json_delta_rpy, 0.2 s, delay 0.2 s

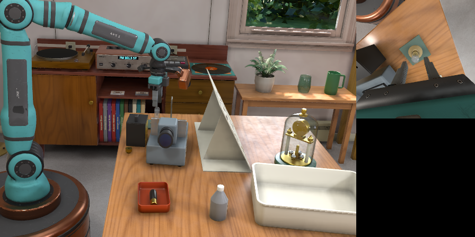R 499 324 108, 0 0 -100, -4 100 0, 43. Camera 1094 -1246 725, -28 88 -38, 95 32 5

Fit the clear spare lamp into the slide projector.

{"arm": {"position": {"x": 0.7, "y": -0.6, "z": -11.3}}}
